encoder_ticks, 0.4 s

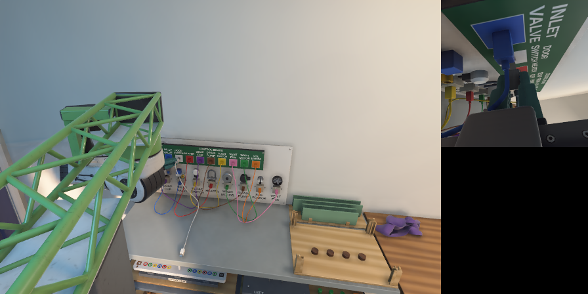R joints -62 80 109 87 -22 34 -143, 910 -15 255, 55 -84 0, 0 0 100, 15. Torso joints 539. Base. Camera -387 -212 930, 91 -4 -42, -4 -100 0
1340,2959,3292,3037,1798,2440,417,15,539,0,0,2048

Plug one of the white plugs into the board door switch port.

1359,2958,3286,3012,1800,2446,408,0,539,0,0,2048
